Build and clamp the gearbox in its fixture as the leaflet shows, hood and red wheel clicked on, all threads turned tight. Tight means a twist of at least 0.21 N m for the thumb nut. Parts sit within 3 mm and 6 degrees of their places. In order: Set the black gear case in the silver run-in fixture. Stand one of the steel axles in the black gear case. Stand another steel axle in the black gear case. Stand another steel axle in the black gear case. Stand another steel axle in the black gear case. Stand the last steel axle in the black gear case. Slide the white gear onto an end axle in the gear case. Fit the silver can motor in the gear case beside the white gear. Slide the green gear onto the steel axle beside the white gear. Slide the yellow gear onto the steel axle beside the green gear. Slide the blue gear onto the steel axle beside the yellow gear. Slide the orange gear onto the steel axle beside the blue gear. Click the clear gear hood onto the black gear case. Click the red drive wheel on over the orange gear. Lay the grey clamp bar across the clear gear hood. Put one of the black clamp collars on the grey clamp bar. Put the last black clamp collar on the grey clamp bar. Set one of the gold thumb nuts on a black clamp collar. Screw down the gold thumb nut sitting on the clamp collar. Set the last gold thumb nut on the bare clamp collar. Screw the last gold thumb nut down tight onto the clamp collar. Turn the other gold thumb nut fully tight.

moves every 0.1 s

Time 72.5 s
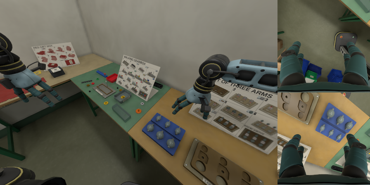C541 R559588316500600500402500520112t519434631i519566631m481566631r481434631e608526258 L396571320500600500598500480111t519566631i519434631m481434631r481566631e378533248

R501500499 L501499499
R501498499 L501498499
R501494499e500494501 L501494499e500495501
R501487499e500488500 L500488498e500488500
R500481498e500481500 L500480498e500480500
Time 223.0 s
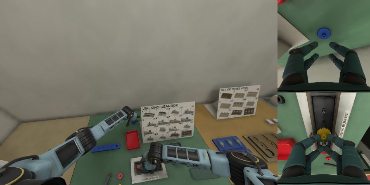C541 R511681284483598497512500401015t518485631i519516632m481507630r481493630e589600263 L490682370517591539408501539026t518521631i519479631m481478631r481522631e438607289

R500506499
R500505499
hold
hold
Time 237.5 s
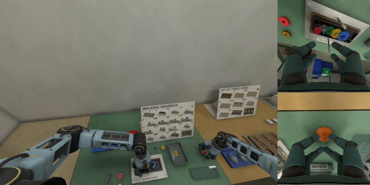C541 R615690303483598498512500401023t518481631i519520632m481506627r481493628e613587247 L506669278510596472594501535038t518527631i519472631m481472631r481528631e425602292

L472504492503546501500
L472504493503546500500
L472504494503546500500
L473505495502546500500
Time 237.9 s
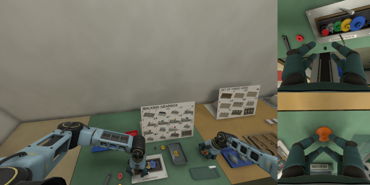C541 R615690303483598498512500401023t518481631i519520632m481506627r481493628e613587247 L496671276495597475599501484038t518527631i519472631m481472631r481528631e425599295

L473505495502546500500
L473505496502546499500
L473505497502546498500
L473504498502546498500
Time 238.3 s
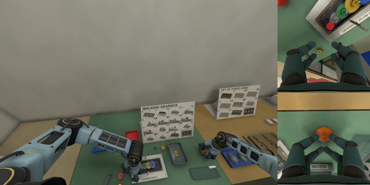C541 R615690303483598498512500401023t518481631i519520632m481506627r481493628e613587247 L489672275486597482582501442038t518527631i519472631m481472631r481528631e424596297

L473504498502546498500
L474504498501546498500
L475505499501546498500
L476505500500545498500
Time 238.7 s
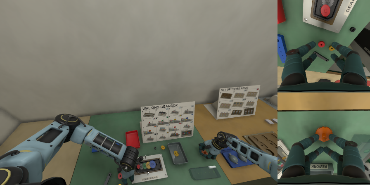C541 R615690303483598498512500401023t518481631i519520632m481506627r481493628e613587247 L479674275482598494536501407038t518527631i519472631m481472631r481528631e421592299

L477506500500545498500
L477508500500545498500
L478510500500546497500
L480513500499544497500
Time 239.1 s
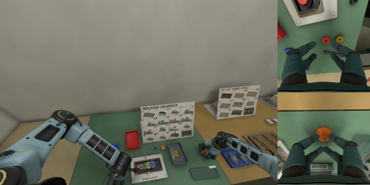C541 R615690303483598498512500401023t518481631i519520632m481506627r481493628e613587247 L472677275484599503485501401038t518527631i519472631m481472631r481528631e418588300

L482516500499540498500
L487518500499530499500
L491518499499520499500
L495512499499511500500
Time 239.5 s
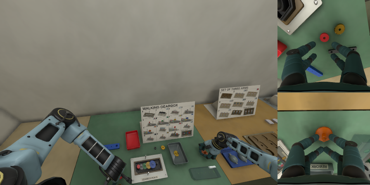C541 R615690303483598498512500401023t518481631i519520632m481506627r481493628e613587247 L467682275488599508450500414038t518527631i519472631m481472631r481528631e417586301

hold
L499502499500502500500
hold
hold
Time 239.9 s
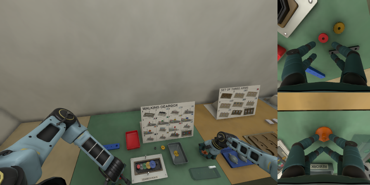C541 R615690303483598498512500401023t518481631i519520632m481506627r481493628e613587247 L467684275488599508446500416038t518527631i519472631m481472631r481528631e418586301

hold
hold
L500500500
hold
L501500500
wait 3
R499494499
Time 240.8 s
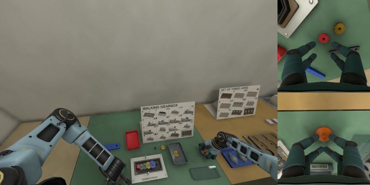C541 R615690303483598498512500401023t518481631i519520632m481506627r481493628e613587247 L467684276488599508446500416038t518527631i519472631m481472631r481528631e418586301

R497487499
R487476497
R472471494
R456473490
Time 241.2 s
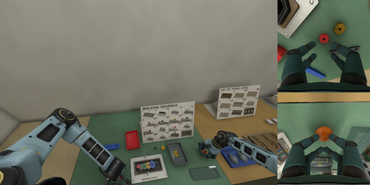C541 R610684302483599498512500401023t518481631i519520632m481506627r481493628e616583244 L467684275488599508446500416038t518527631i519472631m481472631r481528631e418586300

R443479488
R435485486
R431488486
R430490485
